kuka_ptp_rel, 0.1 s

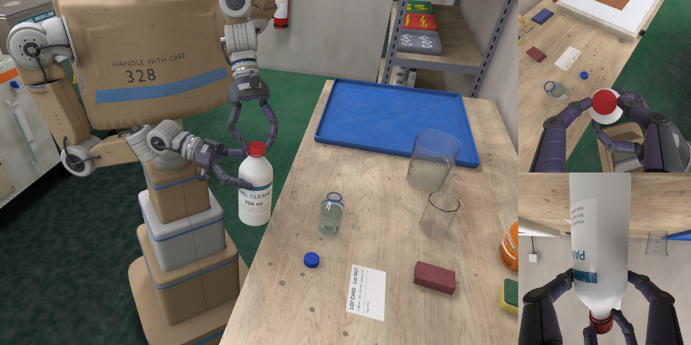R joints 8 -2 -49 111 6 -40 -89, 414 98 161, 72 66 -22, -68 73 -1, 69, tips 0 -49 146, 0 37 147. L joints 142 7 -125 128 -47 -10 -76, 417 102 243, 59 -14 -80, -21 -98 2, 34, tips 0 25 146, 0 -25 147. Torso joints 587. Camera 1027 -214 690, -70 37 -61, 46 89 1

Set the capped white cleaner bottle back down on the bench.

R: GRIP(54.4)
L: GRIP(17.3)
L: SET_thumb({thumb_x 0.0, thumb_y -8.2, thumb_z -3.8})
L: SET_index({index_x 0.0, index_y 12.0, index_z -6.3})
